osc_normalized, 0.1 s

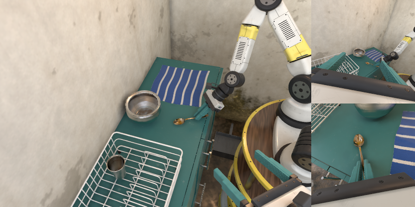R 513 -62 17, 53 37 -77, 57 -82 0, 9. L 328 389 431, 69 -67 -29, -71 -70 -8, 110. Camera 388 698 963, 28 -61 -74, -94 -34 -7

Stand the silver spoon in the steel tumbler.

[0.000, 0.000, 0.000, 0.000, 0.000, 0.000, 1.00, 0.000, 0.000, 0.000, 0.000, 0.000, 0.000, -1.00]
